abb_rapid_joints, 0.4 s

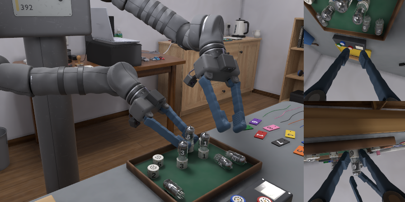R joints 44 -8 -76 70 8 -58 76, 606 258 36, 74 44 -51, -50 87 1, 24. L joints 40 46 -40 94 64 -68 52, 700 300 115, 68 -19 -71, 7 98 -19, 26. Camera 1081 -72 346, -85 41 -34, 43 90 1
T_ROB_R: MoveAbsJ [44.1,-8.1,-75.6,69.5,7.9,-58.0,75.8], vmax, fine, tool0;
T_ROB_R: g_MoveTo 23.6;
T_ROB_L: MoveAbsJ [40.4,46.0,-39.9,94.3,64.2,-67.6,52.2], vmax, fine, tool0;
T_ROB_L: g_MoveTo 26.2;

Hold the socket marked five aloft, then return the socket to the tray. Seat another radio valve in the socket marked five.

T_ROB_R: MoveAbsJ [43.5,-8.6,-75.9,67.8,6.1,-56.9,76.3], vmax, fine, tool0;
T_ROB_R: g_MoveTo 33.8;
T_ROB_L: MoveAbsJ [40.1,44.3,-41.0,94.1,57.7,-69.4,56.1], vmax, fine, tool0;
